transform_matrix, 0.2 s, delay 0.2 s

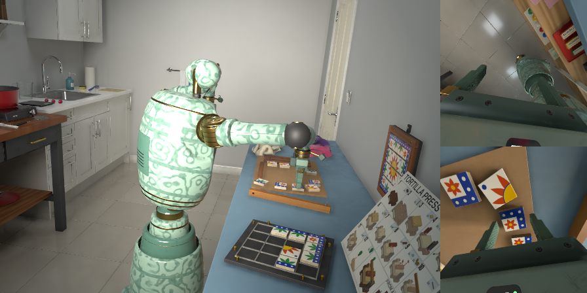R 479 -296 36, 0 0 -100, -58 -82 0, 66. L 320 340 166, 0 0 -100, 0 -100 0, 110. Base. Camera -489 -1419 569, 44 86 -26, 90 -44 7
right matrix: 0.816 -0.579 0.003 0.479 -0.579 -0.816 0.003 -0.296 0.001 -0.004 -1.000 0.036; gripper: 0.066
left matrix: 1.000 0.001 0.001 0.320 0.001 -1.000 0.001 0.340 0.001 -0.001 -1.000 0.166; gripper: 0.110
base: 0.000 0.000 0.000

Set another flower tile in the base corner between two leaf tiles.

right matrix: 0.816 -0.578 0.004 0.480 -0.578 -0.816 0.003 -0.297 0.002 -0.005 -1.000 0.028
